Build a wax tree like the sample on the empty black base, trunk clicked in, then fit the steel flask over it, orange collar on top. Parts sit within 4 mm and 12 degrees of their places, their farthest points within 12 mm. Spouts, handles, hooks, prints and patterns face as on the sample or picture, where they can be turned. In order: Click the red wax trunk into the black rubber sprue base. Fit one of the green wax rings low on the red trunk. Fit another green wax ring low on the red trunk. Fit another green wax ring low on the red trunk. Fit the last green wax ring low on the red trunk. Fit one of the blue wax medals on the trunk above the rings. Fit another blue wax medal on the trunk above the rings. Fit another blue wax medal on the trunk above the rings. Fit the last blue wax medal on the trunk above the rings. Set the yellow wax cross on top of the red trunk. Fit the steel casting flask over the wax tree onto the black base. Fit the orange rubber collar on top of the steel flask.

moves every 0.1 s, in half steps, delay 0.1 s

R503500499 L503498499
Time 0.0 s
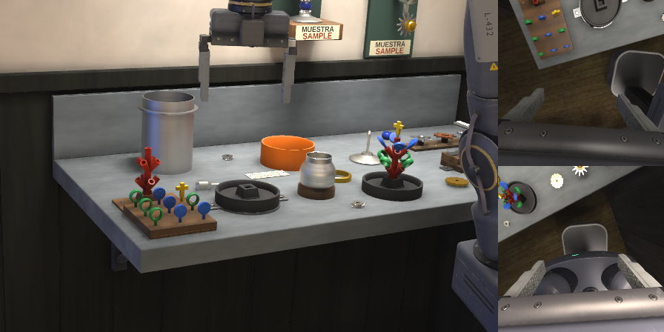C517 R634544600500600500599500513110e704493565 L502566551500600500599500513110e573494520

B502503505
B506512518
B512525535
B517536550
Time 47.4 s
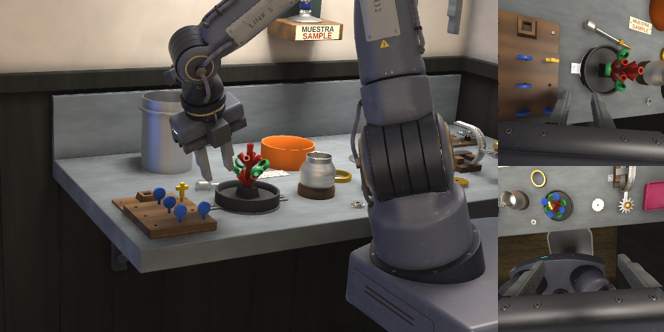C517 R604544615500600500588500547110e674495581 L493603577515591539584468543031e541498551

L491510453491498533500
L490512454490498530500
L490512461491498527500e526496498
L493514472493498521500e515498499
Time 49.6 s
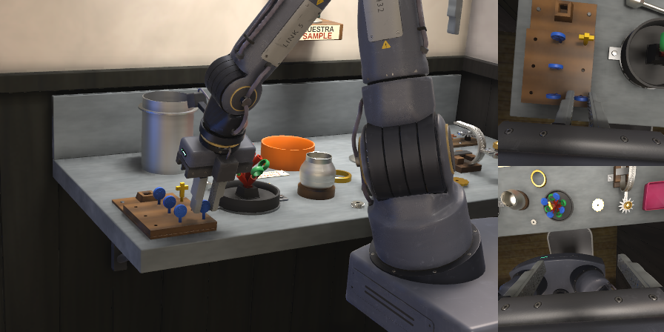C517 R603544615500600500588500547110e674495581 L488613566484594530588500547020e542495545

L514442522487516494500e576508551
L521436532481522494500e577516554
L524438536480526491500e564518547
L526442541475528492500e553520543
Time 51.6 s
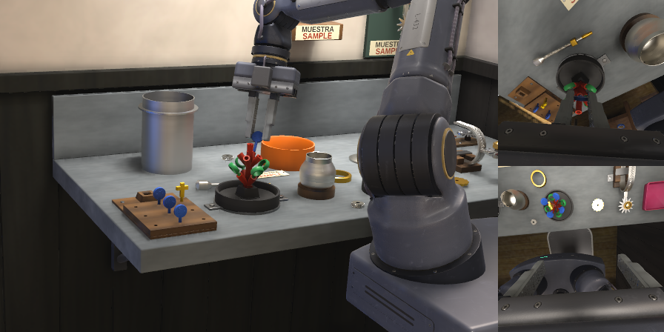C517 R604544615500600500588500547110e674495581 L509596607490594467596500471020e576519582

hold
L497500495504502499500
L496504492508502501500
L498508489506502500500
L498512489
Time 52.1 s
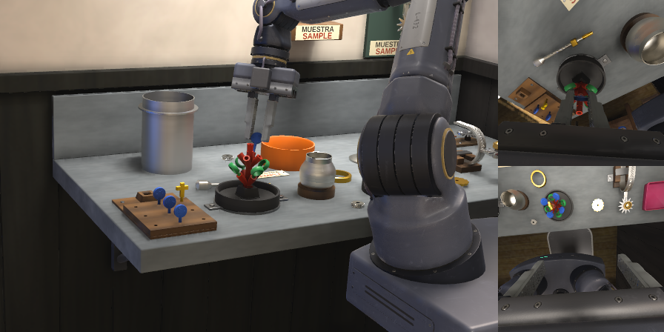C517 R604544615500600500588500547110e674495581 L508596607489595470595501470020e576518581

L496516486
L495520484
L496514486
hold
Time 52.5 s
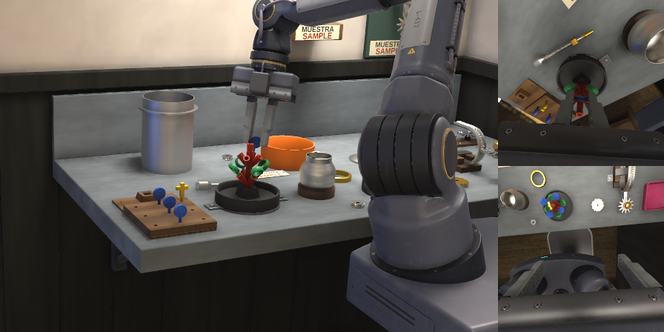C517 R604544615500600500588500547110e674495581 L508598605489595471595502469020e576517581

hold
hold
L500504494500500500511
L499500497
hold
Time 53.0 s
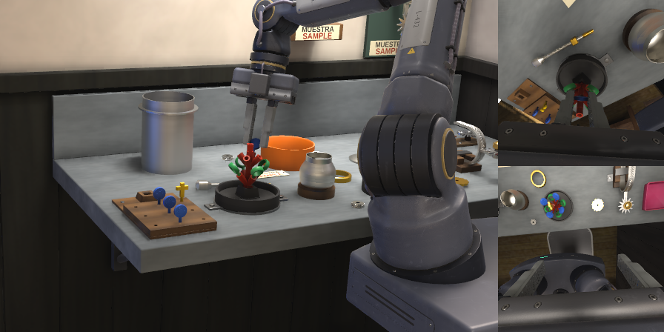C517 R604544615500600500588500547110e674495581 L508598605489595472595502469020e576517580

hold
hold
L501500498
hold
hold
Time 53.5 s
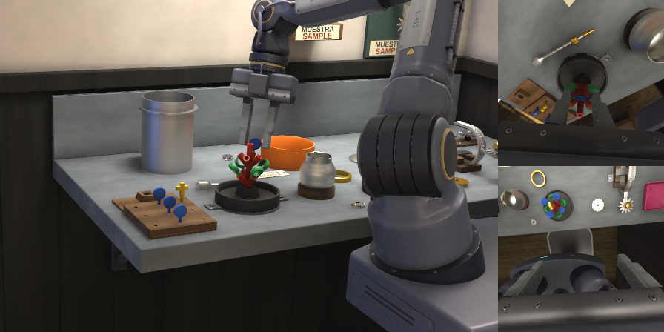C517 R604544615500600500588500547110e674495581 L508598605489595471595502469031e576517581

hold
L503480503e504500499
L502460507502498501500e502494494
L485456493507490498500e486482487
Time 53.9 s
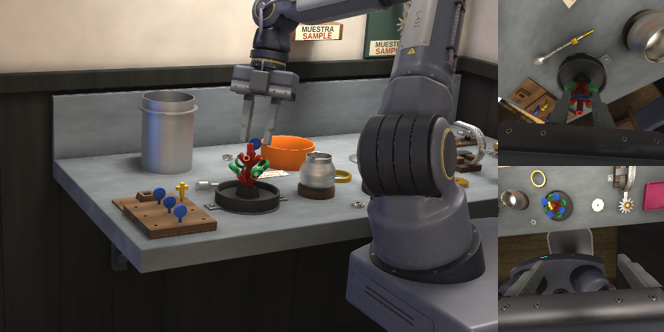C517 R604544615500600500588500547110e674495581 L508596606489595472595502469031e577517580

L465466473515482494500e468472481
L454480461521474494500
L454494461523472495500
L455502459522472497500
